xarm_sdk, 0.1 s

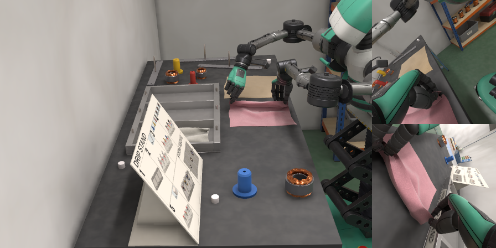R 549 -222 46, 42 -9 -90, 20 98 0, 0, tips 15 40 124, 16 55 125, 7 44 65, -10 42 57, -22 42 52. L 337 -157 38, 0 0 -100, 20 98 0, 0, tips 14 -47 121, 19 -57 125, 3 -58 125, -13 -52 121, -27 -53 109. Base. Camera 928 1461 845, -9 -88 -46, -99 14 -7
right.set_servo_cartesian([548.9, -222.5, 46.1, -179.9, 25.3, 168.6])
right.set_gripper_position(0)
right.move_thumb(15.2, 40.4, 123.7)
right.move_index(16.2, 55.1, 125.4)
right.move_middle(6.9, 44.1, 64.7)
right.move_ring(-10.0, 42.1, 57.4)
right.move_little(-22.0, 41.6, 52.0)
left.set_servo_cartesian([336.7, -157.2, 37.9, 180.0, 0.1, 168.2])
left.set_gripper_position(0)
left.move_thumb(14.0, -46.8, 121.5)
left.move_index(19.2, -57.1, 125.2)
left.move_middle(3.3, -57.8, 125.3)
left.move_ring(-12.8, -51.9, 121.2)
left.move_little(-27.2, -53.1, 109.2)
base.move(0.0, 0.0, 0.0)

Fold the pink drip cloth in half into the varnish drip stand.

right.set_servo_cartesian([550.1, -216.9, 57.7, -180.3, 25.8, 168.4])
right.move_thumb(15.3, 46.8, 121.7)
right.move_index(17.2, 48.6, 123.2)
right.move_middle(6.9, 44.2, 64.4)
right.move_ring(-10.1, 42.1, 57.4)
right.move_little(-21.1, 40.7, 52.8)
left.set_servo_cartesian([337.5, -153.1, 45.5, 179.9, 0.0, 168.3])
left.move_thumb(19.4, -71.7, 107.6)
left.move_index(19.6, -38.7, 117.1)
left.move_middle(4.2, -48.1, 121.1)
left.move_ring(-12.7, -51.8, 121.2)
left.move_little(-27.1, -53.0, 109.2)
